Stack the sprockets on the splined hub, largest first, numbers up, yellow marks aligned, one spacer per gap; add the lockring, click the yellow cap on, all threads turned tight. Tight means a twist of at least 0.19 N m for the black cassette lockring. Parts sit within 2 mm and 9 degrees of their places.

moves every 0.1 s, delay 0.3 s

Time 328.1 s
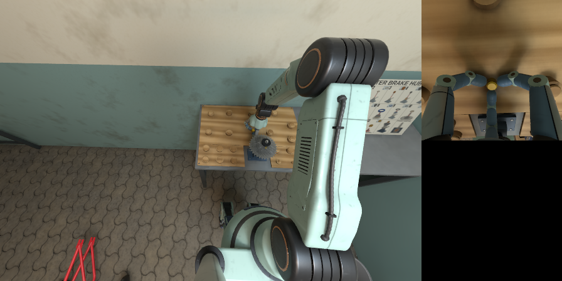C562 R563680359499600500582501442021t500482632i516509633m483509632e560545311

Rt500500499i498499498m502499498
Rt500502498i495498496m504498496
Rt500504496i493496494m507496494
hold
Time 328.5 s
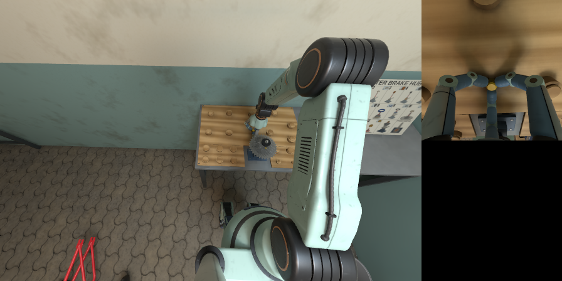C562 R563680359499600500582501442015t500484633i513507634m486508633e560545311

Rm506496497
Ri494497496
hold
hold
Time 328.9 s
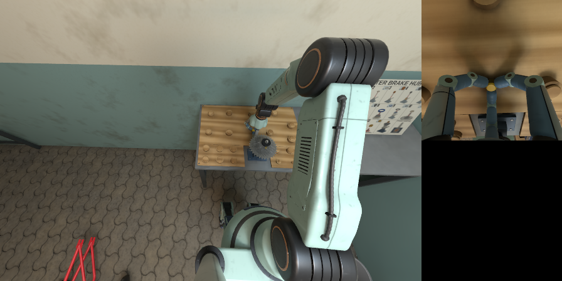C562 R563680359499600500582501442013t500485632i512507632m487507631e560545311

R500497500
R500493500
R500486500
R500479499
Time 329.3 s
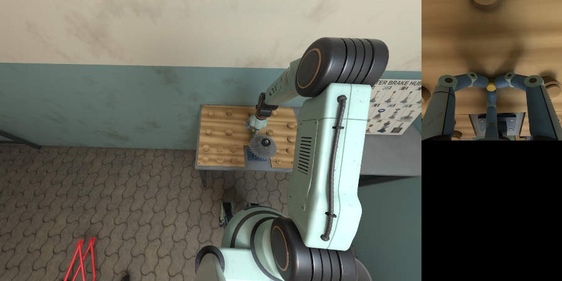C562 R563680359499600500582501442013t500485632i512507632m487507632e560545311

R500465497
R500453495
R500448490
R500449484
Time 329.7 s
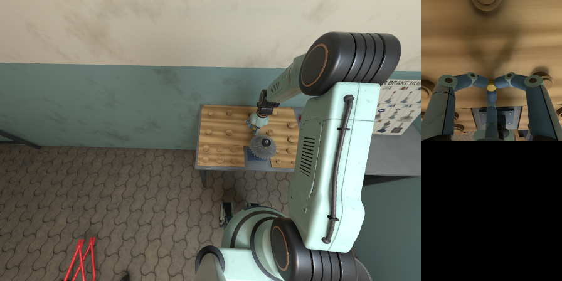C562 R563674359499600500582501442013t500485632i512507632m487507632e560541308

R501453477
R501457470
R501465461
R501474454
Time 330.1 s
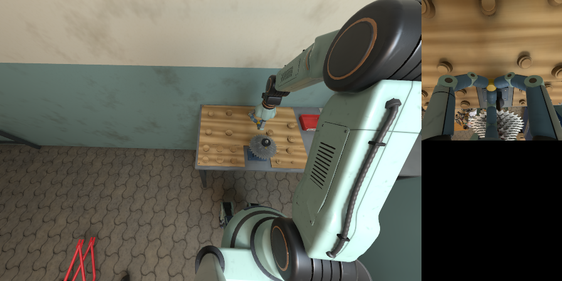C562 R563653355499600501582501442013t500485632i512507632m487507632e559527295

R501484450
R501493452
R500502464
R500507478
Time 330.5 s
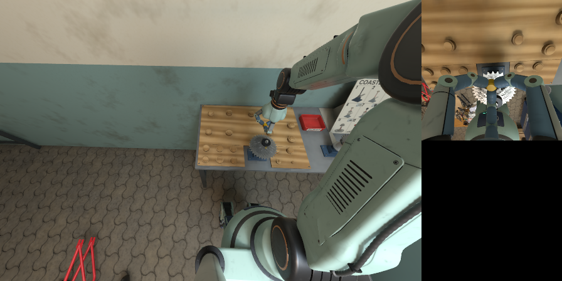C562 R563638339499600501582501442013t500485632i512507632m487507632e558514276

R500508490
R500506497
hold
R500501500i495497497m506496495
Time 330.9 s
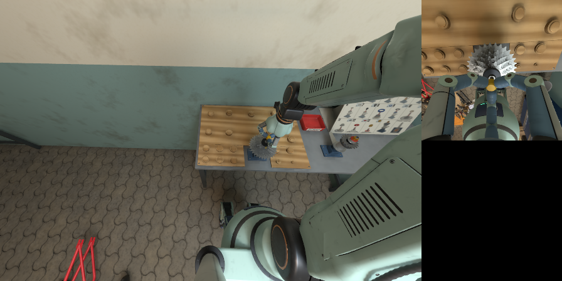C562 R564637323499600501582501442013t500485632i512507632m487507632e557509266

hold
hold
Rt500505497i493496495m507495495
R500501500t500509495i487493491m512492491
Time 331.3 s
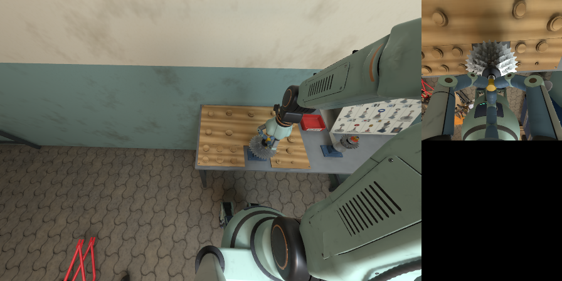C562 R564639322499600500582501442013t500485632i512507632m487507632e557509266

R500502500t500511493i485491488m515491488
R500503500
R500504500t500512492
R500505500m515491488
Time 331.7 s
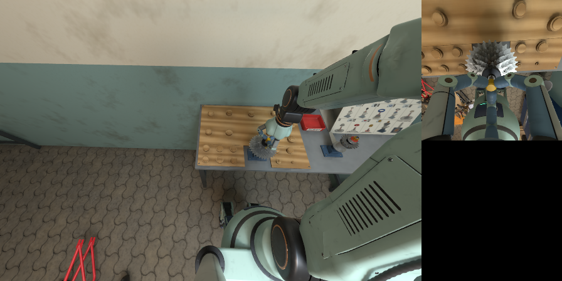C562 R564639322499600500582501442013t500485632i512506632m487507631e557509266

R500505500
R500504500
R500504500
R500503500
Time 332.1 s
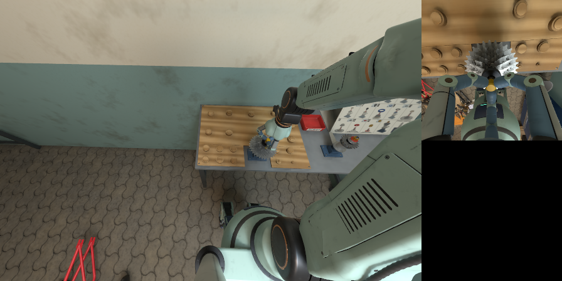C562 R564640322499600500582501442012t500485631i512506631m487507631e557510268

R500503500
R500503500
R500504500
R500505500
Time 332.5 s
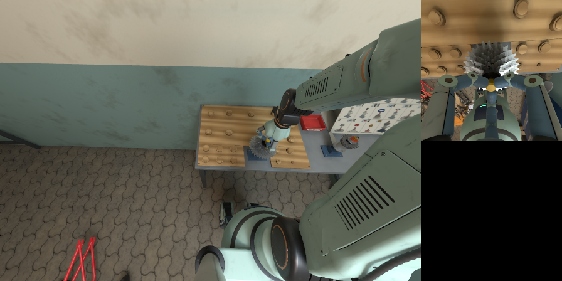C562 R564642322499600500582501442012t500485631i512506632m487507631e558510269

R500506499
R500506499
R500500500
hold
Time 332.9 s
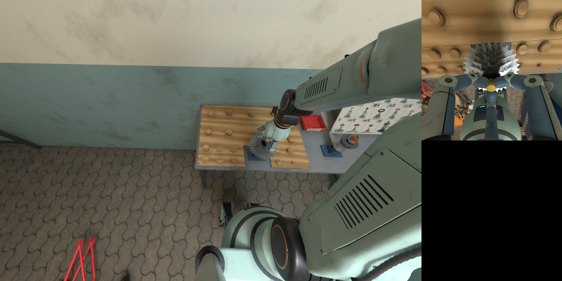C562 R564642323499600500582501442012t500485631i512506631m487507631e558511270

hold
hold
hold
hold
R500500499
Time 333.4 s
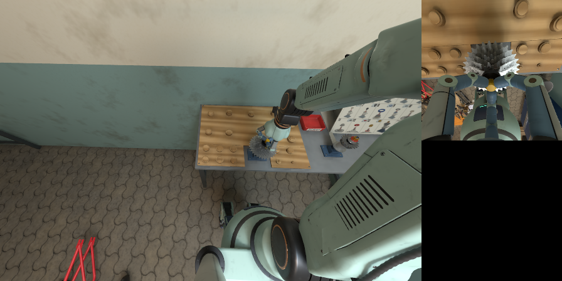C562 R564642322499600500582501442012t500485631i512506632m487507631e558511269

R500499499
hold
R500498499
hold
hold
R500500500
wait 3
Rt500510493i487493490m512491490
Rt500504497i494497496m506496496
Rt500499500i501500500m499500500
Rt500497500i502501500m498501500
Rt500495500i504502500m496502500
Ri503502500m497502500
Rt500498500
Ri503502500
